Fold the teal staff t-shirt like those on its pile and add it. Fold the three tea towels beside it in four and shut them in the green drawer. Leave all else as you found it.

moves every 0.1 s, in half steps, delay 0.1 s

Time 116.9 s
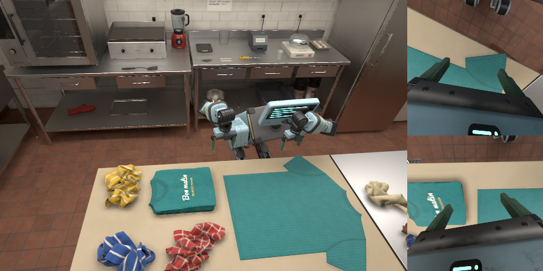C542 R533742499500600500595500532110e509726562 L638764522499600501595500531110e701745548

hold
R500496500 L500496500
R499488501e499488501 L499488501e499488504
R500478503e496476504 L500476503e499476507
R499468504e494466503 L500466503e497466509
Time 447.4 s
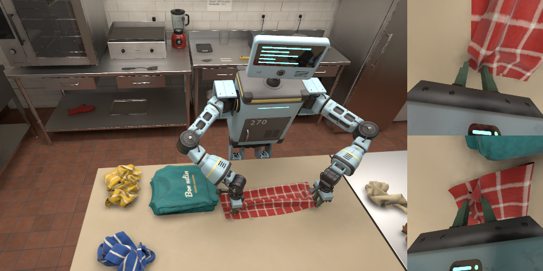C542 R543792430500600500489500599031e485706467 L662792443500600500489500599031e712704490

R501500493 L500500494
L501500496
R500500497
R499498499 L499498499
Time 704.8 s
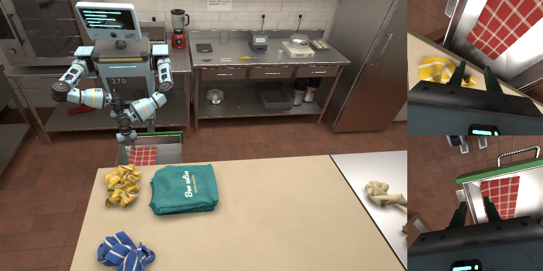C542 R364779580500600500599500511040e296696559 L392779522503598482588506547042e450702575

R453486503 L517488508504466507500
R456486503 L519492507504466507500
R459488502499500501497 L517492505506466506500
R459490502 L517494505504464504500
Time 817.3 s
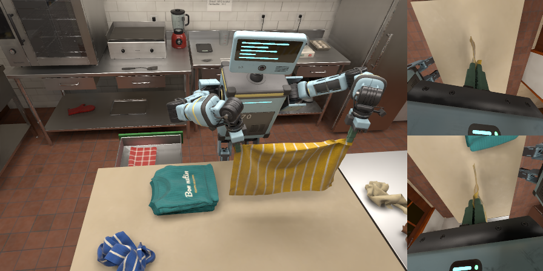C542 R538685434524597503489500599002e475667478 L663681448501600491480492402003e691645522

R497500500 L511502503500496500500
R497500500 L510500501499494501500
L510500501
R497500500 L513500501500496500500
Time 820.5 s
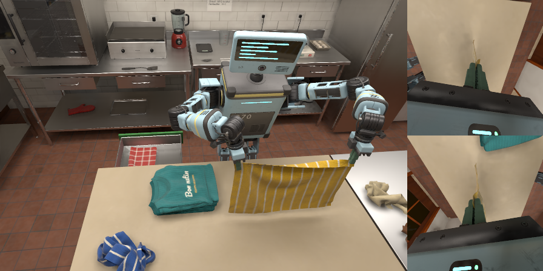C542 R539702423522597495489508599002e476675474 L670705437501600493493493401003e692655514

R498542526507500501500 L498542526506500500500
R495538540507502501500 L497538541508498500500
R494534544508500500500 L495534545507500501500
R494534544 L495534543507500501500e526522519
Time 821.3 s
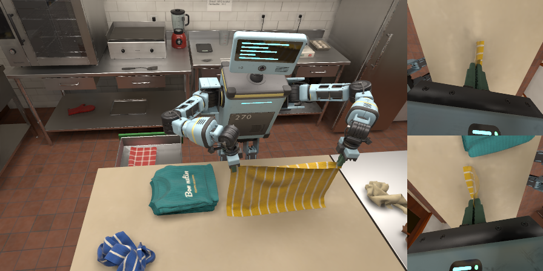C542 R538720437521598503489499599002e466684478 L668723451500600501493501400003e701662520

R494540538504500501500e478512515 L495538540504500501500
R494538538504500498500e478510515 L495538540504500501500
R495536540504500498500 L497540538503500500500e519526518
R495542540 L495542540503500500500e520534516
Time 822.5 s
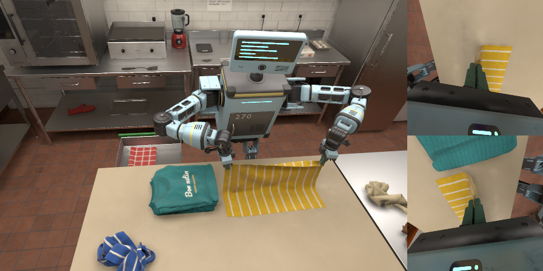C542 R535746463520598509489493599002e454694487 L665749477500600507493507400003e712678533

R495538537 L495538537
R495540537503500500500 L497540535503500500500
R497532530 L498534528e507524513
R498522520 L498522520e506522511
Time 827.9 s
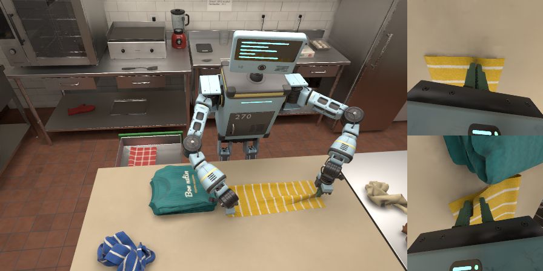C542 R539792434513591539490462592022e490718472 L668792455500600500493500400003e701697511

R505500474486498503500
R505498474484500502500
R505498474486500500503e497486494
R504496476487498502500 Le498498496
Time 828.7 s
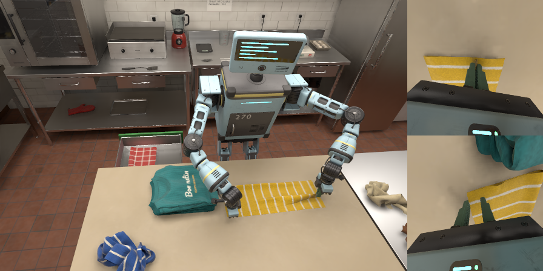C542 R541791424510597520489481598025e490714470 L668792455500600499493499400003e701696511

R500480492487502505504
R501480496490504504500
R503480497492506506500
R504480498492504506500
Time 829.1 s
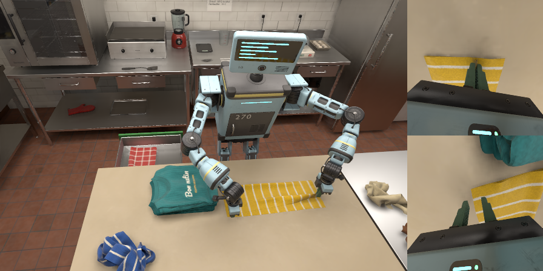C542 R541787422507599512491489599029e488711470 L668792455500600500493500400003e701696511

R506482500493504504503
R507480501493504504500
R507480501493504504500
R507482501493504504500
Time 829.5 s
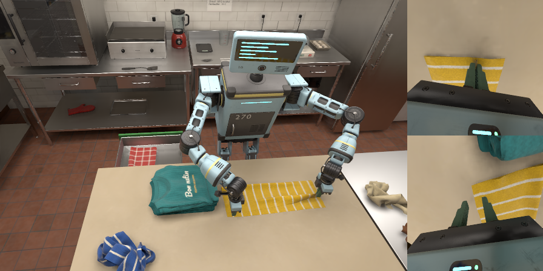C542 R542782422504600506495495600032e487708470 L668792455500600500493500400003e701696511

R507482501494504503500
R506484500496502504500
R504490498497502503500
R504496501
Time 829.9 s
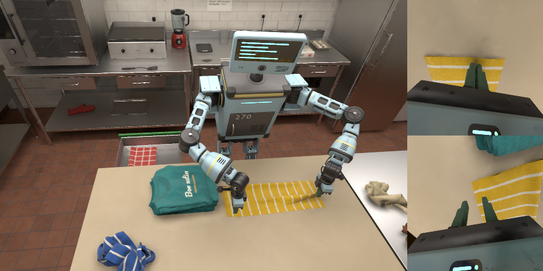C542 R544778422501600501497499600032e487705469 L668792455500600500493500400003e701696511

R501500501500500500500
hold
hold
R501500499
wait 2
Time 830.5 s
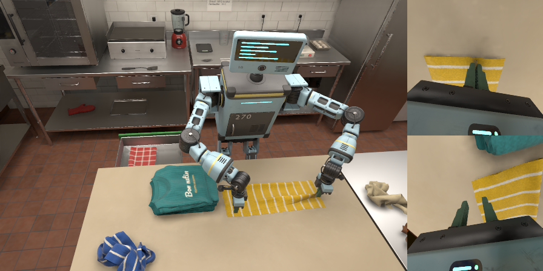C542 R544778423500600501498499600032e487705469 L668792455500600500493500400003e701696511

L500506503
L502504504
hold
L501504501
L500504500500500500505
L500508500
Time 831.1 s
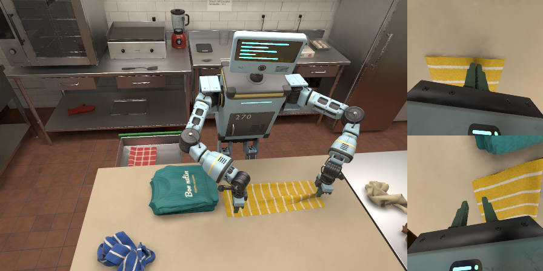C542 R544777423500600501498499600032e487705469 L668792455500600500493500400003e702696511

L500508497500500500505
hold
L501500496500500500504
L500500494
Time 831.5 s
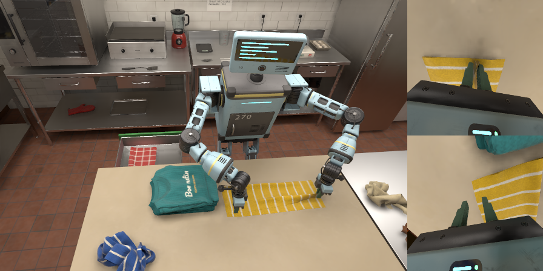C542 R544777422500600501498499600032e487705469 L668793454500600500493500400010e701697511

L500502494500500500505
L498504496
L498504496500500500505
L501504496
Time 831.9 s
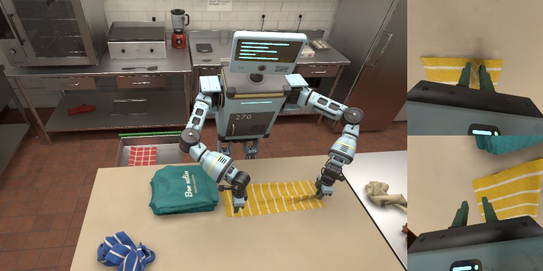C542 R544777422500600501498499600032e487705469 L668793453500600500493500400019e700697510

L501504496500500500505
L500504494
L500504494500500500505
L500504494
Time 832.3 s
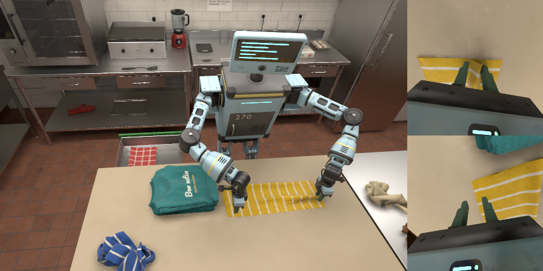C542 R544777422500600501498499600032e487705469 L668794452500600500493500400029e700698509

L500504494500500500505
L501506496
L500506497500500500505
L498504496
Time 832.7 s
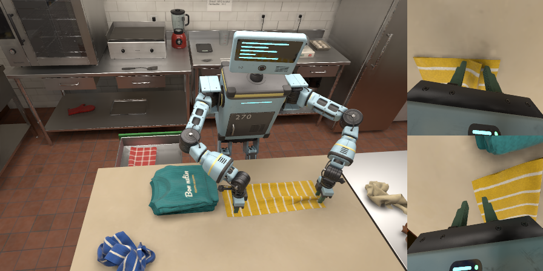C542 R544777422500600501498499600032e487705469 L668795451500600500493500400039e699698508

L500504494
hold
hold
hold
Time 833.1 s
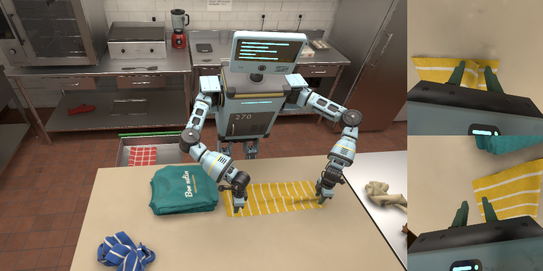C542 R544778423500600501498499600032e487705469 L668795450500600500493500400045e698699508

L500500500
L501498501
L501496501500498500500
L500492503500498500494
L499494507
L500498511500500500491
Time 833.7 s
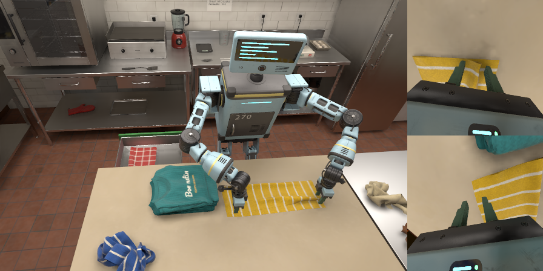C542 R544778422500600501498499600032e487705469 L668794450500600500494500400044e699698508

L502500513
L502498513500498500496
L500500511
L500500511501498501495
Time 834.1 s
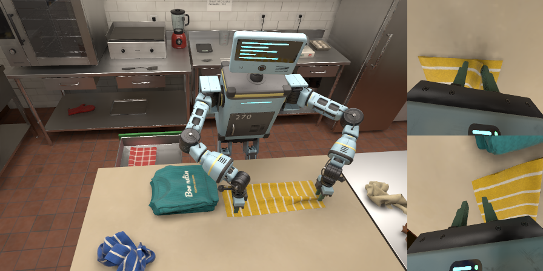C542 R544778422500600501498499600032e487705469 L669794453500600500495500400031e700698510

L500500511
L500500511500498500495
L500500511
L499500510500498500500
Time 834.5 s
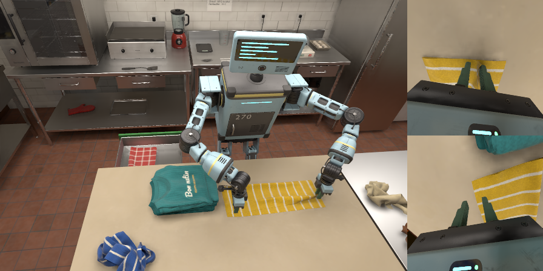C542 R544778422500600501498499600032e487705469 L669794456500600500496500400021e702697511

L499502510
L499502507
hold
L501500501500500500496
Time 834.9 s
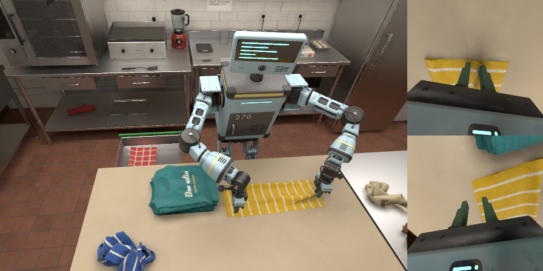C542 R544778422500600501498499600032e487705469 L668794458500600500497500400021e703697513

hold
hold
hold
hold
L500494489501500499516
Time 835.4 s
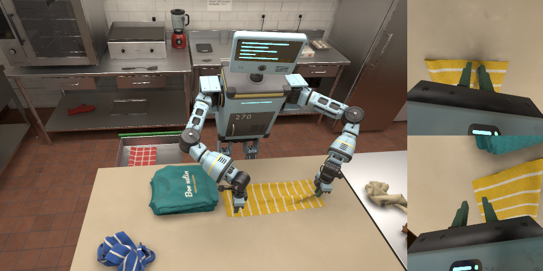C542 R544778422500600501498499600032e487705469 L669794458500600500497500400017e703697513

R502500504500500500503 L499486480501502499524
R504500510500504500500 L497472477499510499500
R506498517499510501500 L495460479499522499508
R510496521499512501500 L494454483500528500500
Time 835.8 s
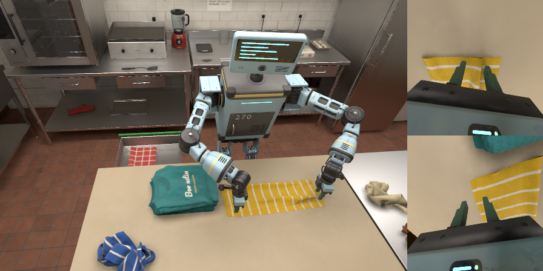C542 R545778424500600500500500600035e486705469 L668790454501600500491500400042e702696511

R515494525499512499500 L493452487500530500500
R518494525500514497500 L493462490500532500500
R516496524500514500500 L490474490500536500500e494484492
R516498524500512500500 L486486492500538500500
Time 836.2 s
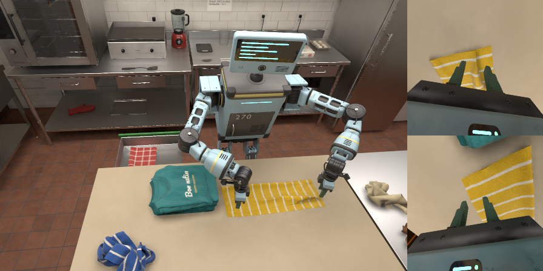C542 R548776429500600500510500599035e485705469 L667780451500600500468500405042e701692511

R516498524500512500503 L486490492500536500500
R515498522500512500500 L486492492500536500500
R515500522500512500500 L486492492501538499500
R513500521501512499500 L484494493501536499500
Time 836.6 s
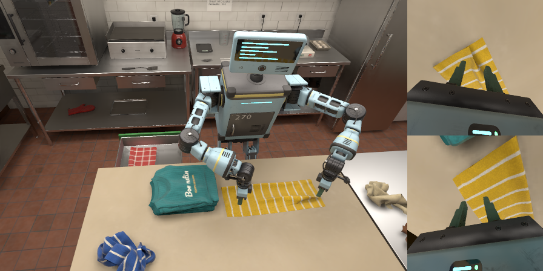C542 R551776434500600499519501598038e486705469 L663778449500600500442500419042e700691509

R513498521501512499500 L483494492500536500500
R513498521500512500500 L483494492500536500500
R515500519500512500500e507494498 L483494492500536500500
R515500519500512500500 L483494492500536500500
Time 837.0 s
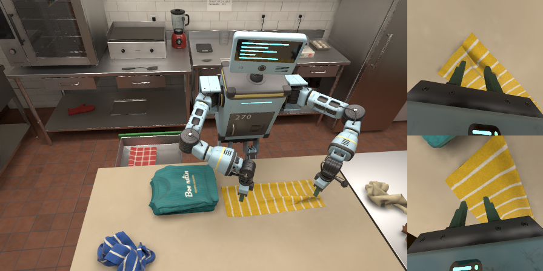C542 R555776439500600500529500596038e486705469 L659777447501600500421501438042e698690507

R512498520500512500500 L483494492500536500500
R512500520501512499500 L481496493501538501500
R513498518501512499500 L480496492500538500500
R515500519500512500500 L480496492500536500500
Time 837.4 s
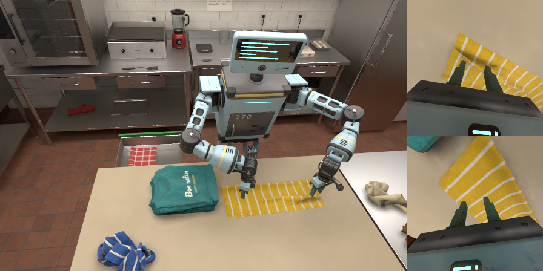C542 R557775443500600500538500593038e487705469 L655775446500600500407500463042e696690504

R515500519500512500500 L480496492500536500500e486494486
R513500518500512500500 L480496492500536500500
R513500518500512500503 L479496491500536500500
R513500518500512500500 L480498492500536500500
